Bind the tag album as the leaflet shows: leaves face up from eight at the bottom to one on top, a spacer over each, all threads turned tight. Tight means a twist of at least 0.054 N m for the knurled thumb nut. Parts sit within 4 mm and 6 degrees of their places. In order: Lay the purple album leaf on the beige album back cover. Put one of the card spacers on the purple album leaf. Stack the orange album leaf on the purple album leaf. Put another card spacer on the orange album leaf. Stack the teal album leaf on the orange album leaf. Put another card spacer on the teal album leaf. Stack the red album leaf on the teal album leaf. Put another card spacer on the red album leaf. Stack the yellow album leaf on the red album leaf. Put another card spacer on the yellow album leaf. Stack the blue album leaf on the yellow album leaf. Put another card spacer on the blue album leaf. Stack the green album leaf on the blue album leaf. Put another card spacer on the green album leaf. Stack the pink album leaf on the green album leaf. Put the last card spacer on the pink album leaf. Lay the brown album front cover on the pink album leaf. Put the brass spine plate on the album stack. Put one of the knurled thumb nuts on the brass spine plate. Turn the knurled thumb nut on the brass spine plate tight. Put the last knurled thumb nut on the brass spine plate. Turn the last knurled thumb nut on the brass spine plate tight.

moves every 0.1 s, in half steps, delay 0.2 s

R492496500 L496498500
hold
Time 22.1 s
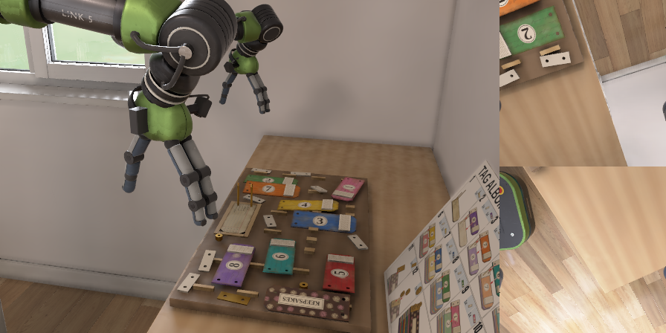C522 R475575406500600500581500442126t500425646i512574647m488574647e407493411 L496591596500600500419500558126t500575645i512426647m488426647e435534544

hold
hold
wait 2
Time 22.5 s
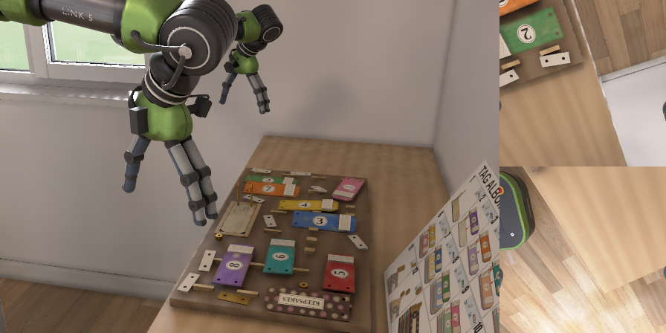C522 R475575406500600500581500442126t500425646i512574647m488574647e408492410 L496591596500600500419500558126t500575645i512426647m488426647e435534544

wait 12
R492498502t500501500i500499500m500499500 L498496498t500499500i500501500m500501500
R496504500502496494500t500509500i500491500m500491500e512468499 L496496492500504498500t500491500i500509500m500509500
R498506500503492490500t500512500i500488500m500488500e522438493 L499496480498510498500t500488500i500512500m500512500
R496506500t500511500i500489500m500489500 L506504456496522496500t500489500i500511500m500511500
R494502500502494494500t500510499i500490499m500490499 L515512437494530496500t500489500i500511500m500511500
Rt500511500i500489500m500489500 L515512443496528496500t500489500i500511500m500511500
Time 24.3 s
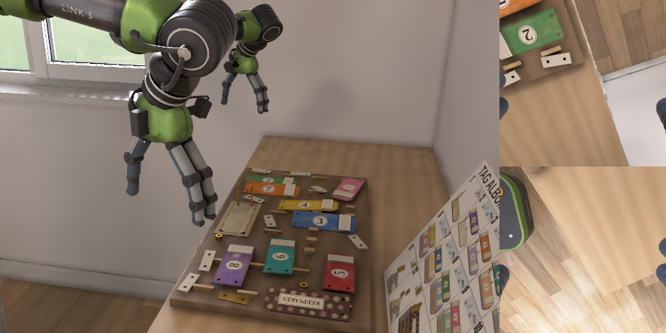C522 R476576406502600501582499443115t500433646i512565647m488565647e409488410 L496591595500600500420500559116t500567646i512434647m488434647e434535543

Rt500511500i500489500m500489500 L508506462496518498500t500489500i500511500m500511500
Rt500512500i500488500m500488500 Lt500489500i500511500m500511500
R492496502t500511497i500489496m500489496 Lt500489497i500511496m500511496
Rt500511492i500489491m500489491 Lt500489493i500511492m500511492
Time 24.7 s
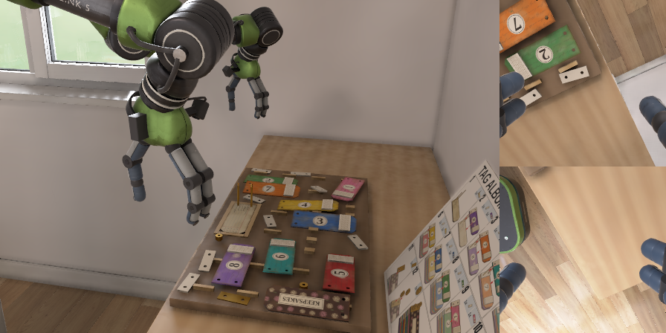C522 R476576406504600502584498445089t500446646i512552647m488552647e410484410 L498593587502600497428503570089t500554646i512448647m488448647e432537539

Rt500512486i500489486m500489486 Lt500488486i500512486m500512486
Rt500507499i500495500m500495500 Lt500492498i500505500m500505500
Rt500501497i500499497m500499497 L498498498t500499497i500501497m500501497
Rt500503499i500498499m500498499 Lt500497499i500502499m500502499
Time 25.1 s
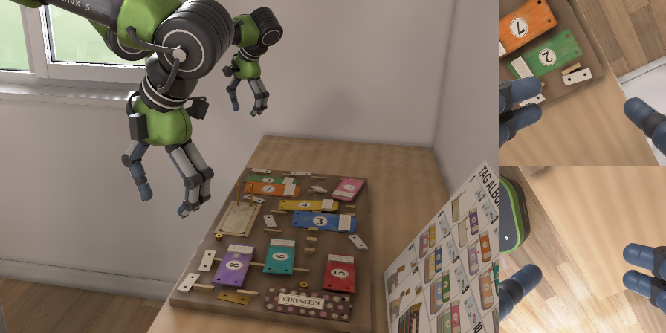C522 R476576406504600502584498445058t500461638i512537638m488537638e410483410 L499593587502600496429504571059t500539639i512463639m488463639e432537538

Rt500498499i500502499m500502499 Lt500502499i500498499m500498499
R494498500500500498500t500502498i500500499m500500499 L498496496500502500500t500498498i500500499m500500499
R498498500500496496500t500510497i500493498m500493498 L499492490500506498500t500490497i500507498m500507498
R514506501503484484500t500502495i500498495m500498495 L509490472500516496500t500498495i500503495m500503495
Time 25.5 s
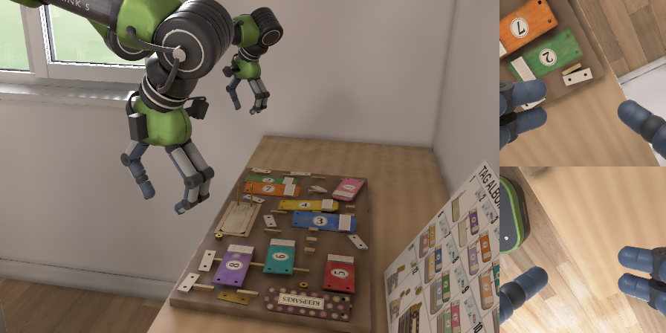C522 R476576406504600502584498445052t500465636i512534637m488534637e410483410 L499593586502600496429504571053t500535636i512465637m488465637e432537538

R538516500508466466500t500505498i500496499m500496499 L523488451498528494500t500495498i500504499m500504499
R560526501511444448500t500494499i500503499m500503499 L542486418496544492500t500506499i500496499m500496499
R576532502512424433500t500501499i500499499m500499499 L558484385495562488500t500500499i500500499m500500499
R564526503509430440500t500506497i500495498m500495498 L564482345495582486500t500494497i500505498m500505498
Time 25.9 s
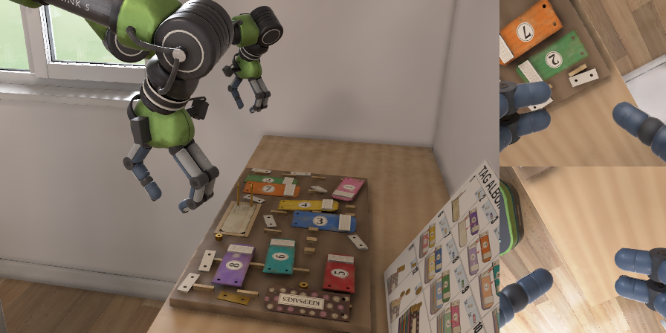C522 R479577406510599504587493451045t500469632i512531634m488531634e410483410 L500592583503600496434505575045t500531632i512469634m488469634e431538537

Rt500498499i500502499m500502499 L562482313495598486500t500501500i500499500m500499500
L547484336497586488500t500504500i500498499m500498499
R502498500500492492500i500504500m500504500 L526490393498558492500
L509494450
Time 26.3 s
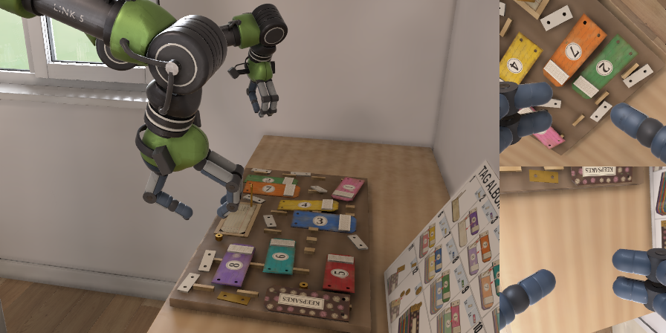C522 R490582407536592517593467481041t500471631i512529633m488529633e410485409 L510590562507599491468510594041t500529631i512470633m488470633e428542528

hold
L498498496
hold
hold
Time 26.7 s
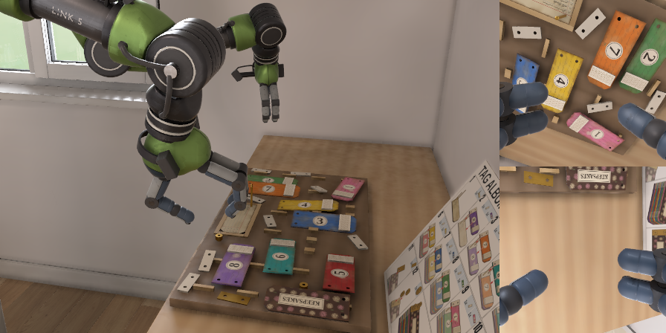C522 R491582407538590519592464485050t500466631i512533633m488533633e409486409 L513589549507599489493511599050t500534632i512467632m488467632e426543523

hold
hold
L494496498
R492496502
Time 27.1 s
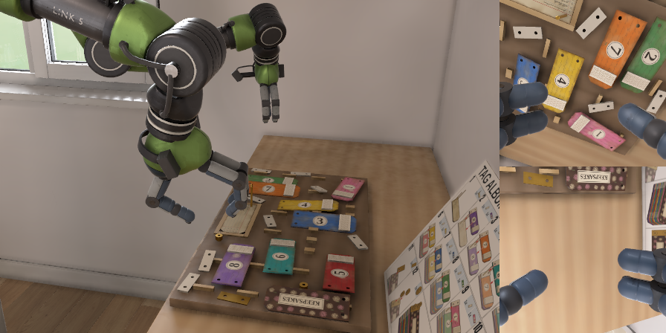C522 R491582407538590519592464485050t500466631i512533633m488533633e409486409 L514589549508599489493512599050t500535631i512467632m488467632e426543523

L494496498
hold
hold
L496496500
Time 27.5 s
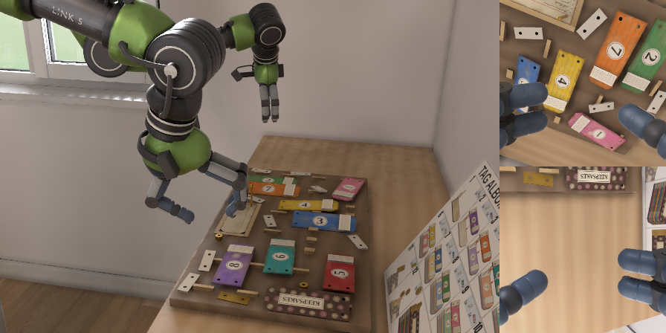C522 R491582407538590519592464485050t500466631i512533633m488533633e409486409 L513589549508599489493512599050t500535631i512467632m488467632e426544523

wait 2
L496498496500502500500
L493504476500510500500
L485514441500528500500
L471526396500552502500
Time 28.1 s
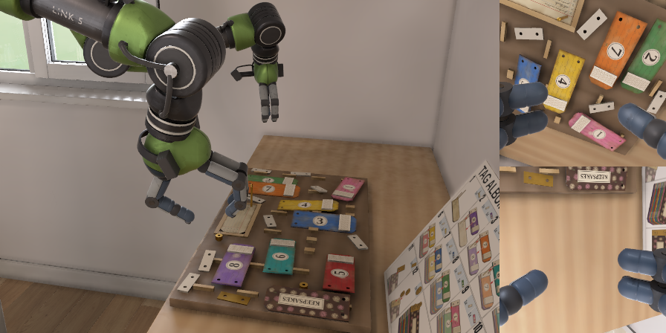C522 R491582407538590519592464485050t500466631i512533633m488533633e410486409 L513588548507599489493512599050t500535631i512467632m488467632e425544523

L453534355502576502500
L431540324504596502500
L410540309506612500500
L392534308508620498500
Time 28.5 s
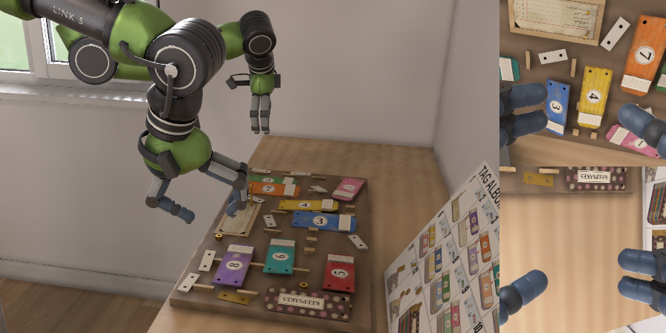C522 R491582407538591519592464485050t500466631i512533633m488533633e410486409 L509593532503599488521511597050t500535631i512467632m488467632e419546519

L379526321510622497500
L376518345510616495500
L384510374510604493500
L403502405508586492500
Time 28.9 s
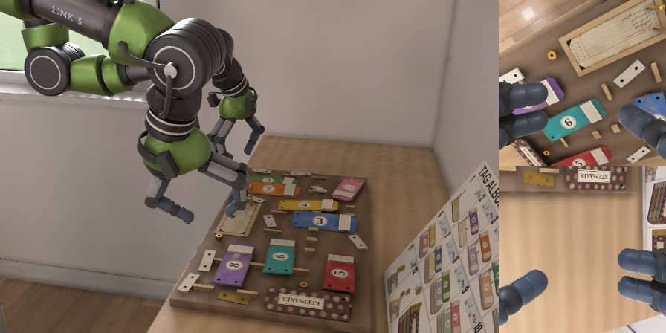C522 R491582407538590519592464485050t500466631i512533633m488533633e410486409 L493598504497600494574507567050t500535631i512467632m488467632e400552513

L427498434506562494500
L454498462504538496500
L475498481
hold
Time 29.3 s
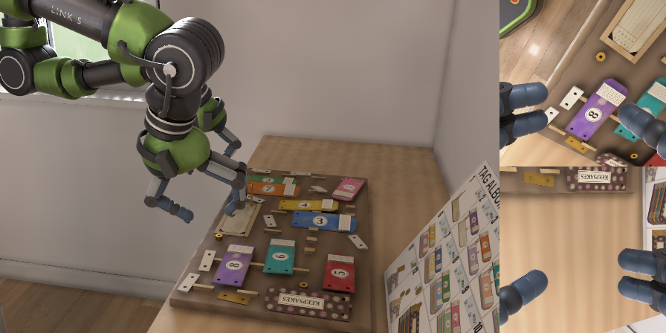C522 R491582407538590519592464485050t500466631i512533633m488533633e409486409 L478599489499600500596501528050t500535631i512467632m488467632e383553517

hold
hold
hold
hold
hold
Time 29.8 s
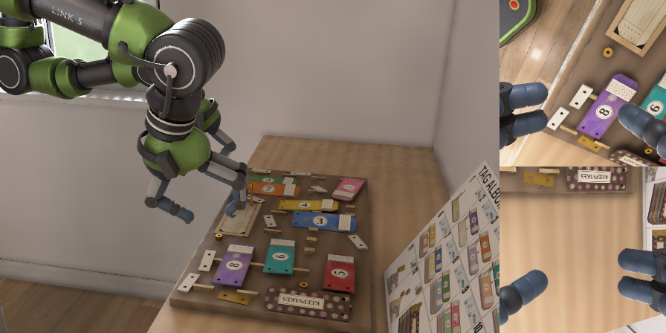C522 R491582407538590519592464485050t500466631i512533633m488533633e409486409 L477599488499600500597500523050t500535631i512467632m488467632e381553518

hold
L498500502
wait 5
R496500502500496498500
R498506502500492494500
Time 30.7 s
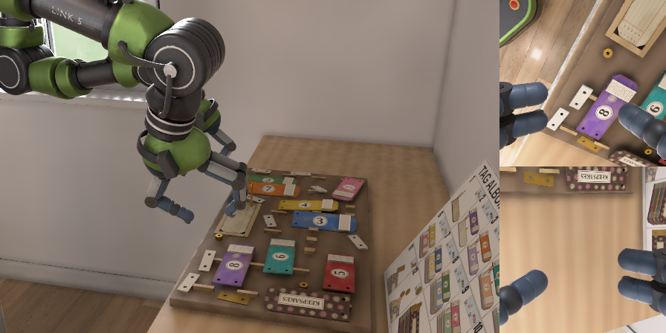C522 R491582407538590519592464485050t500466631i512533633m488533633e409486409 L477599488499600500597501523050t500535631i512467632m488467632e381553518

R500514502501484490500
R502522502501478486500
R502530504501468482500e478554499
R500536506501460476500e476562501
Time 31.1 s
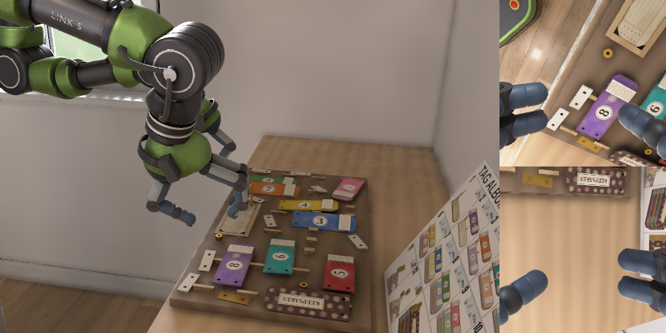C522 R492583407540589521592461489050t500466631i512533633m488533633e409488409 L477599488499600500597501523050t500535631i512467632m488467632e381553518

R498542508499452472500e468572500
R489546509498446470500e456588504
R479550511496440468500
R467552512494432466500
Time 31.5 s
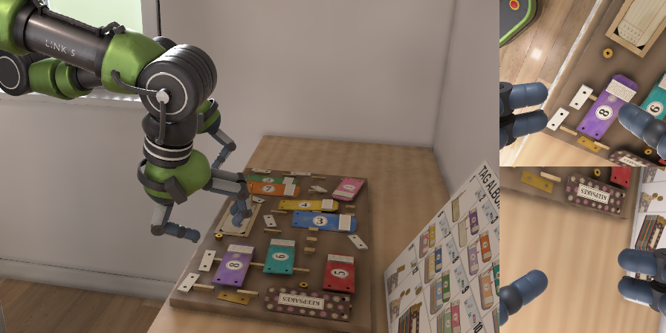C522 R493589408545584530587451508050t500466631i512533633m488533633e405498409 L477599488499600500597501523050t500535631i512467632m488467632e381553518

R455554512490426463500
R439554513486420463500
R425554512482416465500
R407552509478412467500
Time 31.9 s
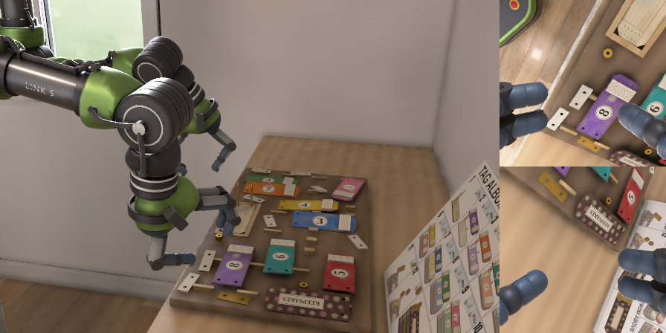C522 R489597411546577544568437539050t500466631i512533633m488533633e396514410 L477599488499600500597501523050t500535631i512467632m488467632e381553518

R394550504474410469500
R380546500470410470500
R368540495465410474500
R358534489461410478500
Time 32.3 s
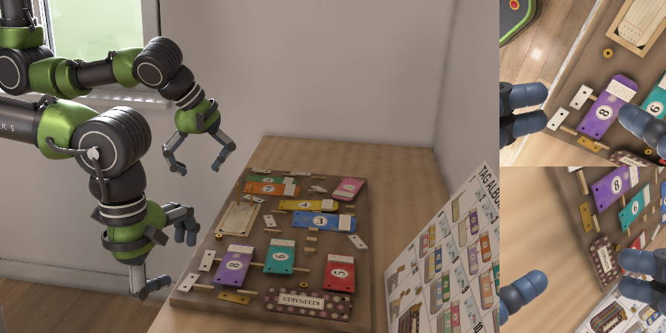C522 R475606412536576555530435570050t500466631i512533633m488533633e380531413 L477599488499600500597501523050t500535631i512467632m488467632e381553518

R355524482459412480500
R353516476457414484500
R355506470455418488500
R360496467452424490500
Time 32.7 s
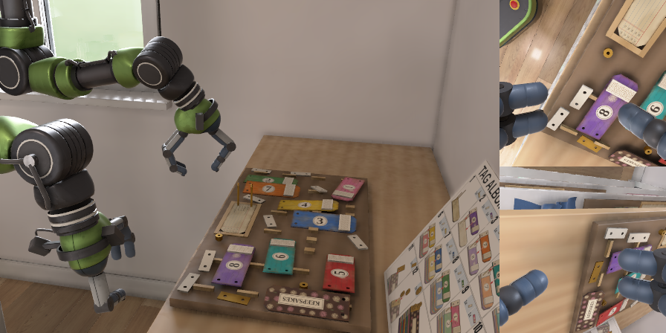C522 R454611411520584551485451586050t500466631i512533633m488533633e359545417 L477599488499600500597501523050t500535631i512467632m488467632e381553518

R366486463452430492500 L498498500
R374476461452436493500
R386470462454442498500
R398466465456450500500
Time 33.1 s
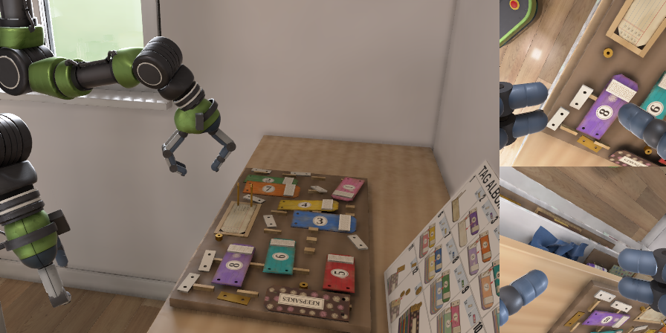C522 R432611405507594534448474581050t500466631i512533633m488533633e338552422 L477599488499600500597501523050t500535631i512467632m488467632e381553518

R412464467462456500500
R423464470466464500500
R437466475472470501500
R451472481478478501500
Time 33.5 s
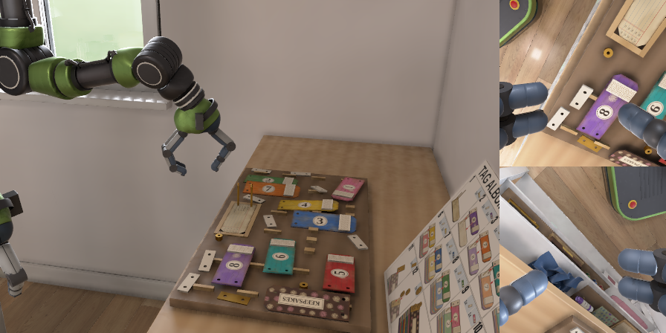C522 R416606399501599513427492568050t500466631i512533633m488533633e321553426 L477599488499600500597500523050t500535631i512467632m488467632e381553518

R467480486484486501500
R480488493
R490494497496496502500
hold
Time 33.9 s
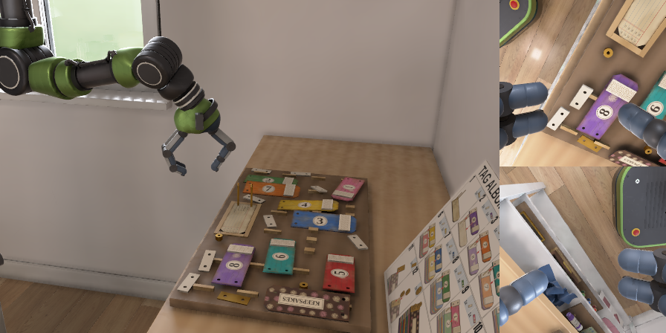C522 R409602396500600501420499559050t500466631i512533633m488533633e312553428 L477599488499600500597500523050t500535631i512467632m488467632e381553518

hold
hold
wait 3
R496498502
hold
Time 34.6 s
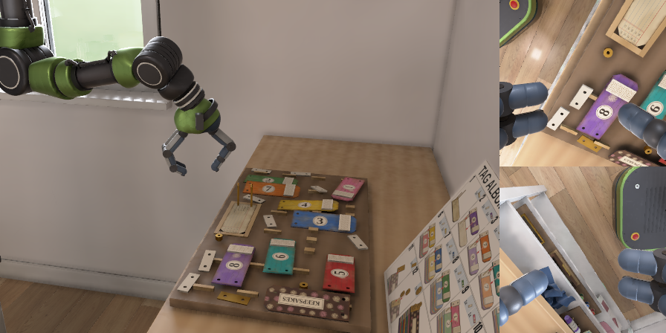C522 R408601396499600500419499558050t500466631i512533633m488533633e311553429 L477599488499600500597500523050t500535631i512467632m488467632e381553518

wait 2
B501501501
B505506507
B512515519
B521525532
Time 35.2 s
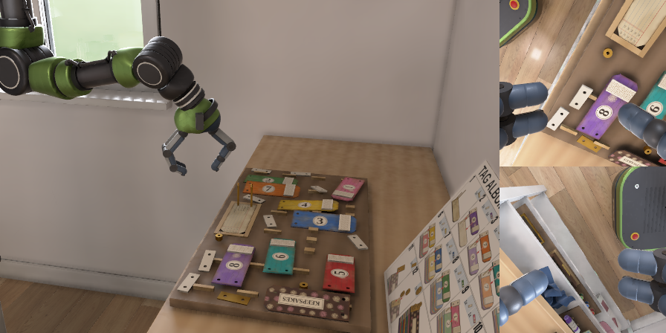C522 R408601396499600500419499558050t500466631i512533633m488533633e311553429 L477599488500600500597500523050t500535631i512467632m488467632e381553518

B529534543
B534542552
B538548558
B540551562
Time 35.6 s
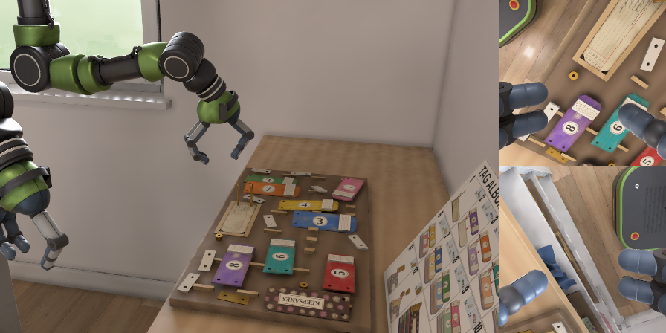C522 R430601408500600500413500550050t500466631i512533633m488533633e328553430 L489598506500600501594500533050t500535631i512467632m488467632e390553524

B540551563
B538549560
B535545555
B530538548
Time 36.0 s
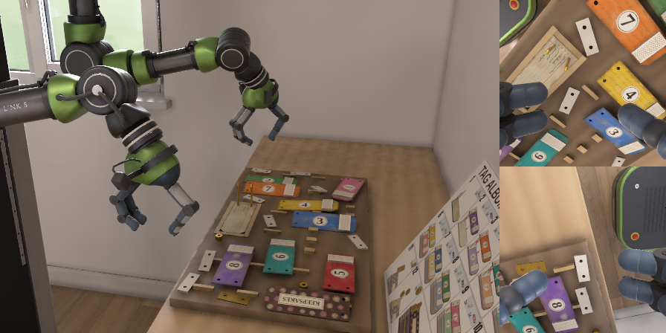C522 R470601435499600500406499533050t500466631i512533633m488533633e363553437 L510599542499600500587501550050t500535631i512467632m488467632e407553542

B524530538
B517520526
B509510513
R493498492
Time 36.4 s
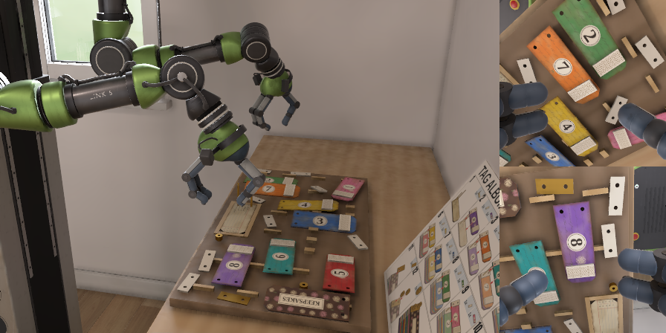C522 R493601459499600499402499521050t500466631i512533633m488533633e388553448 L519599571499600500580501561050t500535631i512467632m488467632e417553557

hold
hold
hold
hold
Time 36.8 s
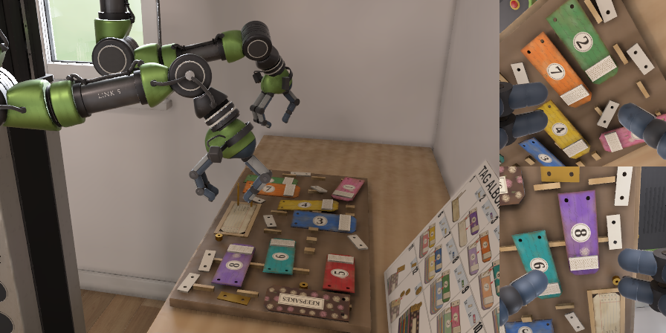C522 R494601460499600500402499519050t500466631i512533633m488533633e392553450 L518598572500600500579500562050t500535631i512467632m488467632e419553560

hold
hold
hold
hold
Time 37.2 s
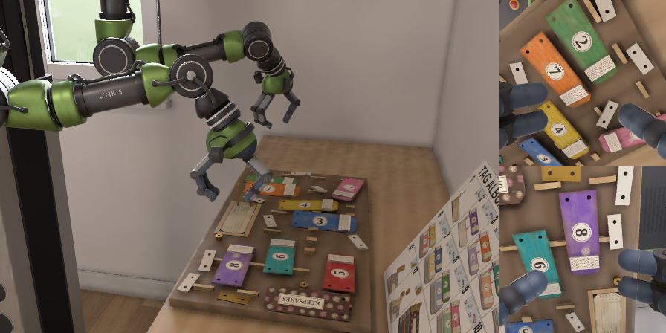C522 R495601461499600500402499519050t500466631i512533633m488533633e393553450 L519599573499600500579501562050t500535631i512467632m488467632e420553560

hold
hold
hold
hold
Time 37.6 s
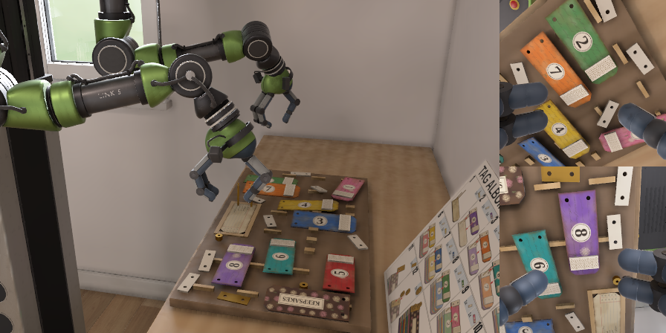C522 R494601460499600500402499519050t500466631i512533633m488533633e393553450 L519599572499600500579500562050t500535631i512467632m488467632e419553560

R497506501e500506500 L497506501e500506500
R497520501e500522500 L497520501e500522500
R496538500e500540500 L496538500e500540500
R496554498e500552500 L496552498e500552500
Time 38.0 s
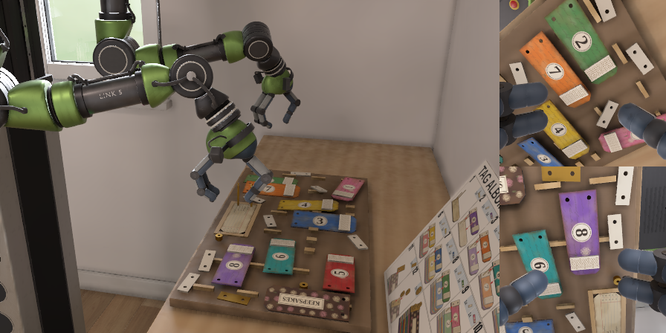C522 R495602460499600500402499519050t500466631i512533633m488533633e393553450 L519599573499600500579501562050t500535631i512467632m488467632e420553560

R498558499e500558500 L498556499e500558500
R498550499e502554501 L498550499e502554501
R500532500
hold
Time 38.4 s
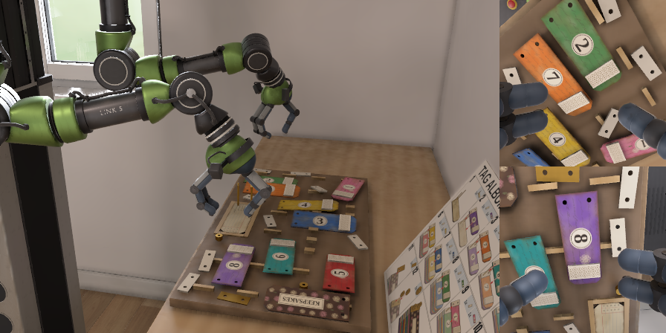C522 R495610460499600500402499519050t500466631i512533633m488533633e393559450 L519607572499600500579500562050t500535631i512467632m488467632e419560560

R497504501 L497504501
hold
hold
R496508495
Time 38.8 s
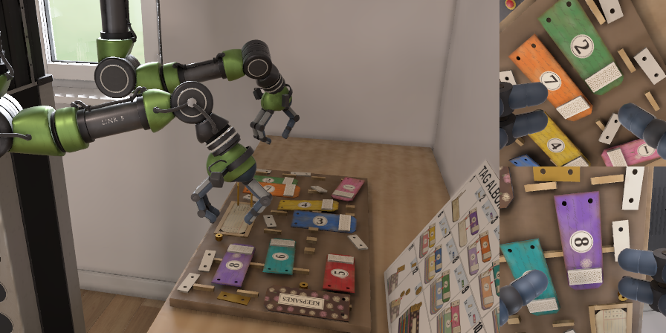C522 R495612460499600500402499519050t500466631i512533633m488533633e393564450 L519610573499600500579500562050t500535631i512467632m488467632e419564560

R497516489
R494538481499500497500
R492556473
R490572468
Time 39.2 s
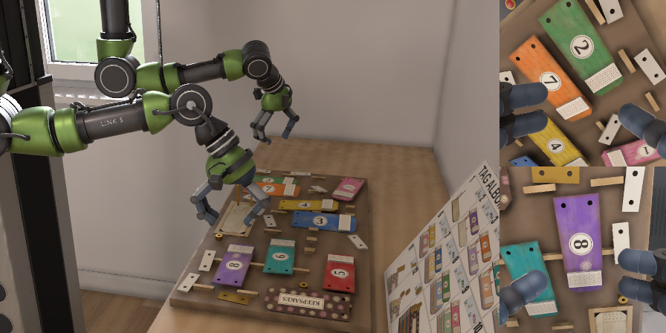C522 R494614460499600500402499519050t500466631i512533633m488533633e392564450 L519610573499600500579500562050t500535631i512467632m488467632e419564560

R488576467499498497500
R491562470
R491544477
R496524487499500497500
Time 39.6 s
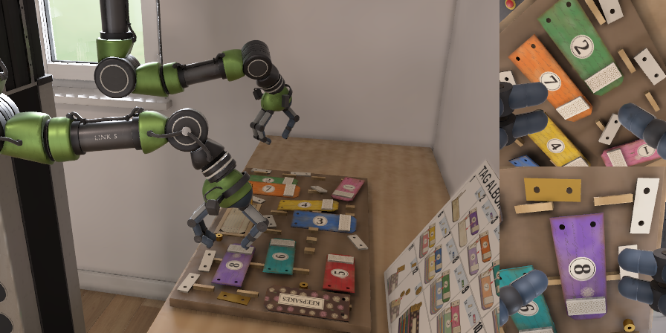C522 R493624455500600499402500519050t500466631i512533633m488533633e390564450 L519610573499600500579500562050t500535631i512467632m488467632e419564560

R497512494
hold
hold
hold
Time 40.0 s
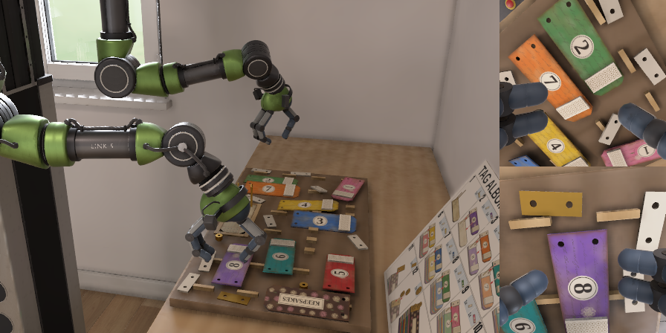C522 R493629453501600499402501519050t500466631i512533633m488533633e389563451 L519610573499600500579500562050t500535631i512467632m488467632e419564560

R498504499
R498512499
R501524498
R501536498
R501546498
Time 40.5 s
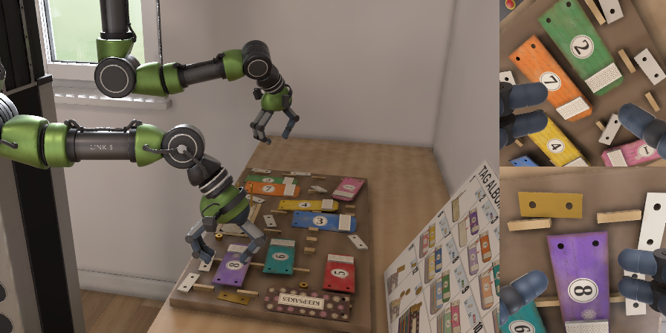C522 R493630453501600499402502519050t500466631i512533633m488533633e389563451 L519610573499600500579500562050t500535631i512467632m488467632e419564560

R500548500
R500540500
R500528500
hold
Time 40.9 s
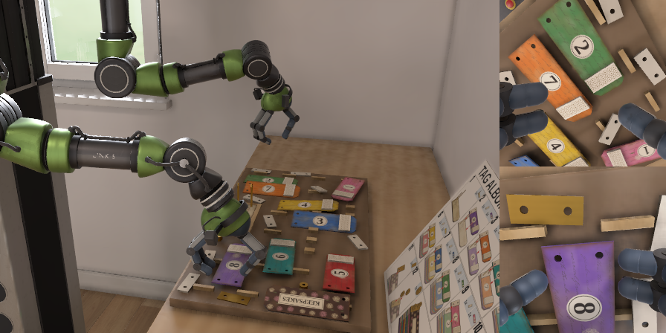C522 R493637452501600499402501519050t500466631i512533633m488533633e390564451 L519610573499600500579500562050t500535631i512467632m488467632e419564560

R497508501
hold
Rt500504498i500496498m500496498
Rt500505498i500495498m500495498
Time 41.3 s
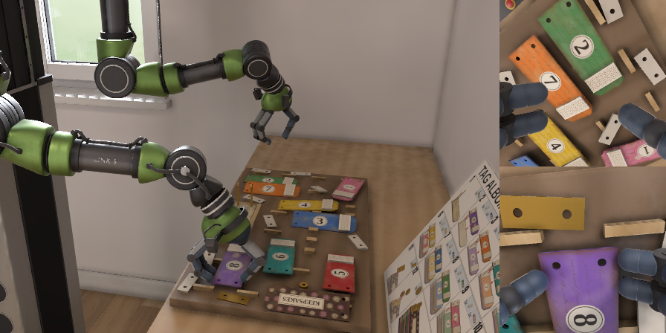C522 R493640452501600499402502519050t500466631i512533633m488533633e391564451 L519610573499600500579500562050t500535631i512467632m488467632e419564560

hold
Rt500501500i500499500m500499500
Rt500504499i500497499m500497499
Rt500507497i500495498m500495498
Rt500509497i500494498m500494498
hold
R498498499
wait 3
Rt500513495i500490497m500490497
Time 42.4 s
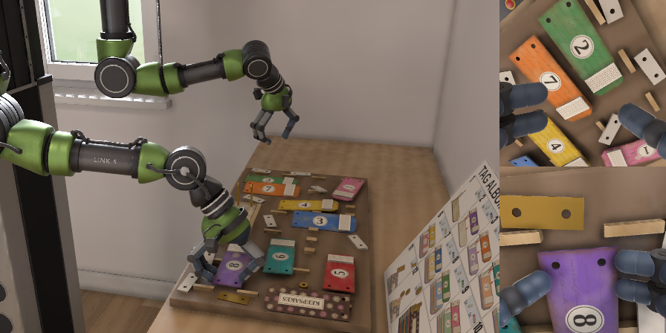C522 R493640452501600499402502519045t500469630i512530631m488530631e391564451 L519610573499600500579500562050t500535631i512467632m488467632e419564560

R498498499t500516493i500488496m500488496
R498494499t500516492
R497488501m500488495
R497478501501500498500
R496466503500502496500
R498438508502510488500
R497414519504522479500
